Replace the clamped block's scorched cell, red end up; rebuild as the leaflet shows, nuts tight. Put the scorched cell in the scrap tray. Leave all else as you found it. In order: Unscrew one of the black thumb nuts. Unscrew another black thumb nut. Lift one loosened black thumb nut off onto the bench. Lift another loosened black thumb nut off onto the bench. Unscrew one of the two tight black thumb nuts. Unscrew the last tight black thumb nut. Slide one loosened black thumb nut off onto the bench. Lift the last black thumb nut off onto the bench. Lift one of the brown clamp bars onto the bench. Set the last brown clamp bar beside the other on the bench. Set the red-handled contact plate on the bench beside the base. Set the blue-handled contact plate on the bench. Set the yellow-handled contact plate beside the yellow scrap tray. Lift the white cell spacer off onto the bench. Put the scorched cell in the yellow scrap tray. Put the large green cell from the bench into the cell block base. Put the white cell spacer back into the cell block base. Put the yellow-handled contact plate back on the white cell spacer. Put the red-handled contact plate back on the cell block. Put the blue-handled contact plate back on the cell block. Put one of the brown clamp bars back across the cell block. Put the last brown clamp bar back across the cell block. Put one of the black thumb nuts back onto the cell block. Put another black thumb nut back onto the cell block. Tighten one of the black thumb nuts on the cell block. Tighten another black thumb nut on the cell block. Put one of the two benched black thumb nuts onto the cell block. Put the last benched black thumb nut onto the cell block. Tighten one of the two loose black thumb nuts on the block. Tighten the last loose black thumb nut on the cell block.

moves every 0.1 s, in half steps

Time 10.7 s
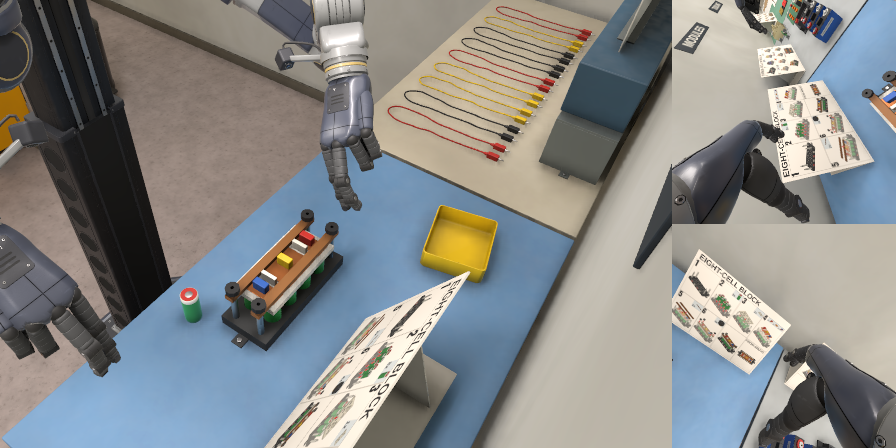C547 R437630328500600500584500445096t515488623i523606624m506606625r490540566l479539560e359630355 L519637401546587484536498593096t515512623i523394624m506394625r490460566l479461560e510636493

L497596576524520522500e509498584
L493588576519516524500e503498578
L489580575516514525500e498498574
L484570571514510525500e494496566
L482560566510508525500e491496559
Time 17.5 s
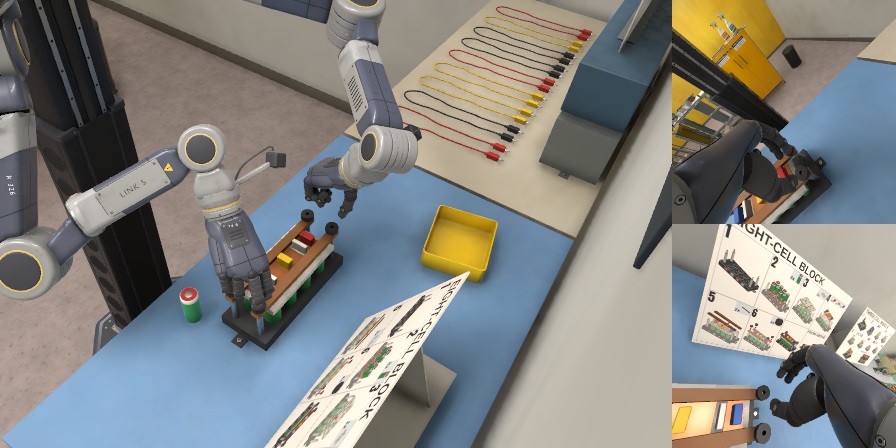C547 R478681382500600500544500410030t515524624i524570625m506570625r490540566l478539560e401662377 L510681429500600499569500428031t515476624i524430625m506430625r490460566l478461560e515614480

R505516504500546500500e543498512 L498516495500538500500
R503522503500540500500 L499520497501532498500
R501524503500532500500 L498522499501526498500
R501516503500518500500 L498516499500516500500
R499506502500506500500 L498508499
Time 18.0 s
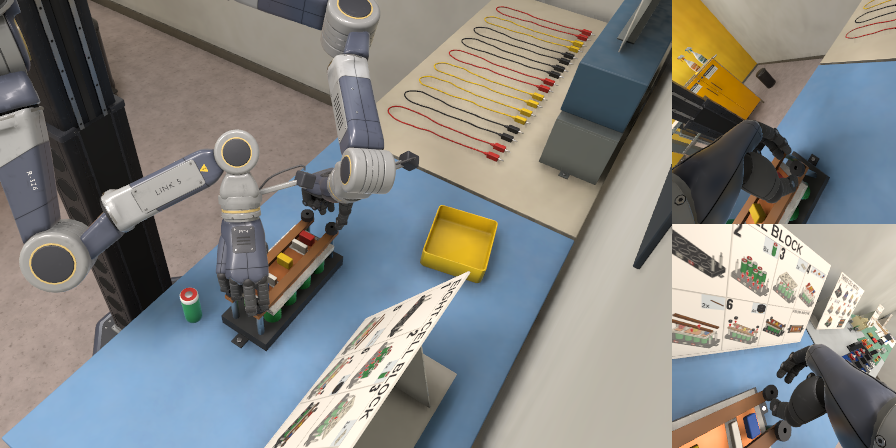C547 R479686383500600500512500401031t515524624i524570625m506570625r490540566l478539560e408662381 L510686428500600500547500412031t515476624i524430625m506430625r490460566l478461560e513616475

R497502501
hold
hold
hold
R499506502500508500500 L499502504500486500500
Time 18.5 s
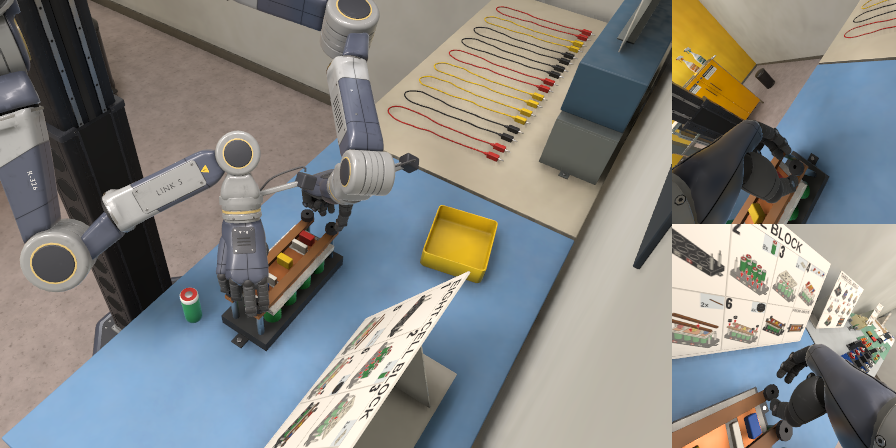C547 R479687383500600500511500401031t515524624i524570625m506570625r490540566l478539560e408662381 L510687428500600500548500412031t515476624i524430625m506430625r490460566l478461560e513616474

R501512503500516500500 L499508504500476500500
R501520503500514500500 L499518504500476500500
R499526502 L497524503500482500500e497510503
R497524501 L497526503500490500500
R497518501 L497524501
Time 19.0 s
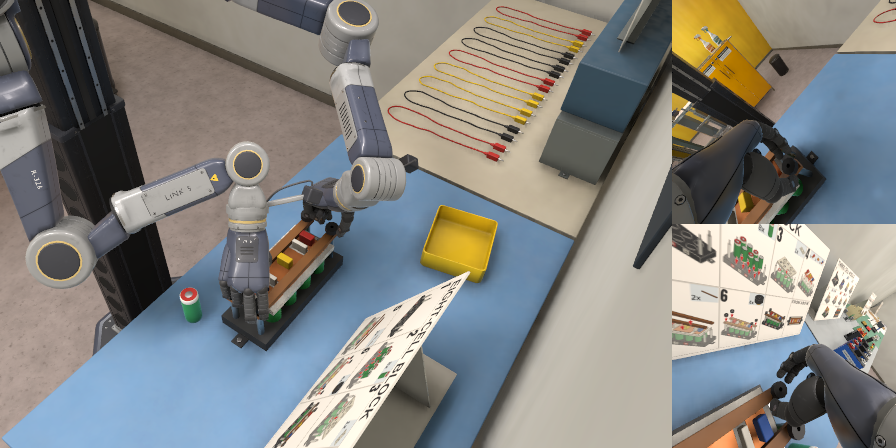C547 R480693383500600500503500400031t515524624i524570625m506570625r490540566l478539560e409663383 L510693429500600500562500422031t515476624i524430625m506430625r490460566l478461560e513619476

R497510501 L497514501
hold
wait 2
Rt500506500i500496500m500496500 Lt500494500i500504500m500504500
hold
Ri500495500m500496500 Li500505500m500504500
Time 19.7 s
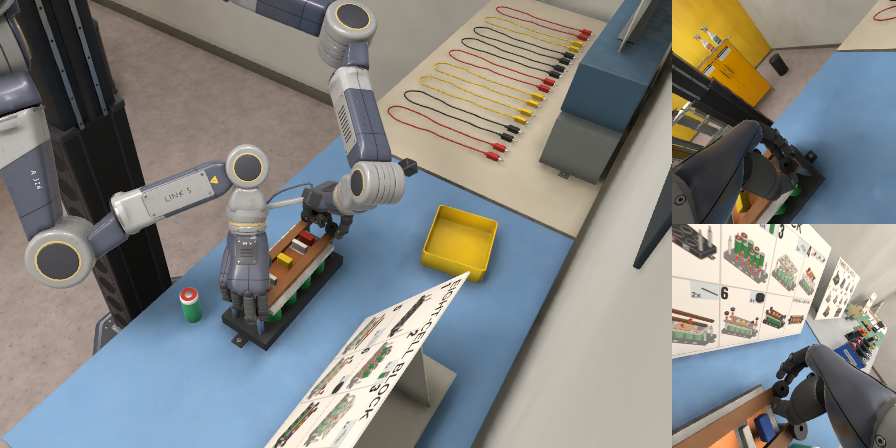C547 R480694383500600500503500400024t515528625i524567625m506567625r490540566l478539560e408664384 L510694429500600500562500422024t515472625i524433625m506433625r490460566l478461560e512620475

R497498501500498500500t499500500i500495500m500496500 L497500501500498500500i500505500m500504500
Rt500500499i500495500m500496500 Lt500500499i500505500m500504500
Ri500495500m500496500 Li499500500m500504500
R497500501500498500500t500504499i500499499m500499499 L497498501498498499500t500496499i499502499m500500499
R499500504500490500500t501511498i499496499m500497499r500500498l501500498 L499498502498490499500t501489498i499505499m500503499r500500498l500500498
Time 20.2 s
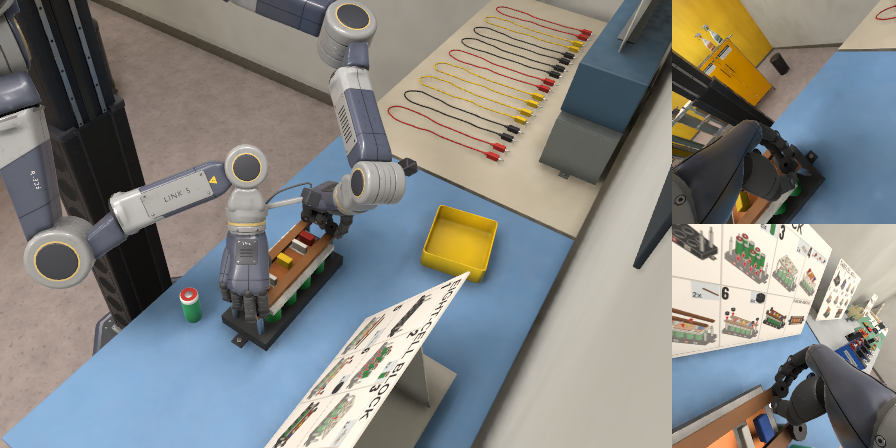C547 R480694383500600500505500400020t515528624i524562626m506563625r490540566l478539560e408664384 L510694429500600500563500423021t515472624i523436625m506437625r490460566l478461560e512620476

R499498504500454500500t501518495i498494497m500494497r500500497e459502485 L499498502500456500500t501483496i499509498m500506498r500500497l501500497
R497498501501414498500t501518494i498491497m500492496l501500497e420504474 L497498501500420500500t501487497i499507498m500505498
R496498500501396498500m500491497r500500497l501500497e400498469 L497498503500404500500i499508498m500506498r500500497l501499497e515522568
R496498500500394500500t501517495r500500497 L497498503500400500500t503488497r500500497
R498496499498394499500r500500497l501500498e420458440 L497498501500400500500m500505498l501500498e507526590
